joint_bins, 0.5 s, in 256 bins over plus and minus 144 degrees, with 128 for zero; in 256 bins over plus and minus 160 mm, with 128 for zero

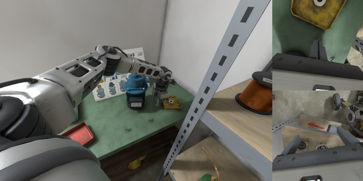R joints 46 136 -119 133 67 -25 2, 13 -457 46, 0 0 -100, 0 100 0, 110. L joints 87 30 -115 62 -79 66 -8, 552 240 40, -1 0 -100, -61 -79 0, 2. Torso joints 433. Base. Head 39 39. Camera 107 54 518, 60 49 -63, 63 -78 0

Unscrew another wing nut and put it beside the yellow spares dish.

128 128 128 128 128 128 128 255 126 127 128 126 128 127 127 33 129 128 128 128 128 128
